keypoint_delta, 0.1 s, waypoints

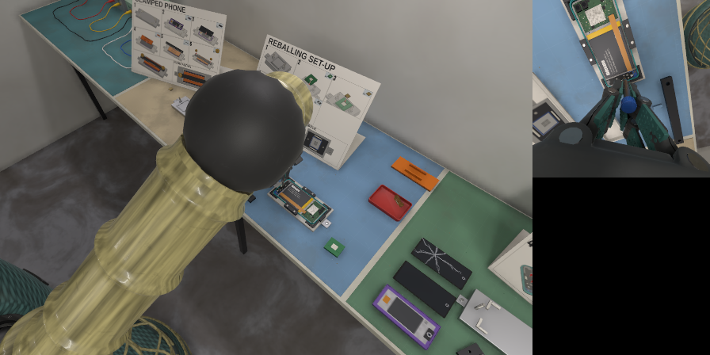R 42 764 579, -1 100 -1, -99 -1 -14, 8. Base. Camera 856, -1 81 58, 100 1 0

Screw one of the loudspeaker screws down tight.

R507502500495500494503500506 B500500500
